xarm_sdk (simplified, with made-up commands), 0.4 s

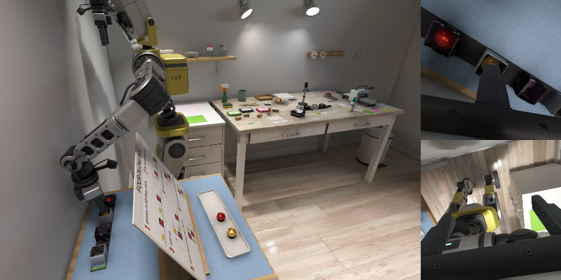R 228 -170 1310, 0 0 -100, 0 -100 0, 110. L 263 470 831, -15 -4 -99, -31 95 0, 0. Base. Camera 80 1128 1372, -25 -86 -44, -96 28 -1
right.set_servo_cartesian([228.0, -170.4, 1309.7, -180.0, 0.0, -0.1])
right.set_gripper_position(850)
left.set_servo_cartesian([263.1, 470.2, 830.9, 179.8, -8.9, -162.2])
left.set_gripper_position(0)
base.move(0.0, 0.0, 0.0)

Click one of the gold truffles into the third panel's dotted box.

left.set_servo_cartesian([263.3, 470.2, 820.5, 179.9, -8.8, -162.2])
base.move(-0.2, 0.0, 0.0)
